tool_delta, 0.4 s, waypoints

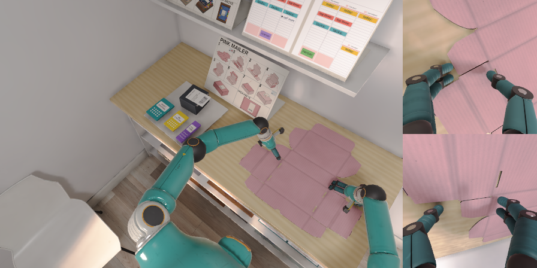R 494 1160 414, 1 93 35, -77 -22 60, 99, tips 0 -59 146, 12 58 146, -12 58 146. L 235 1165 638, 36 93 -1, 31 -13 -94, 61, tips 0 40 146, 12 -39 147, -12 -39 146. Base. Camera 1190, -8 84 54, 100 9 0

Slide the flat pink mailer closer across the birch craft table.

R551503489499501501501t500500500i500500500m500500500 L457524491500500500501t500501500i500500500m500500500 B500500500
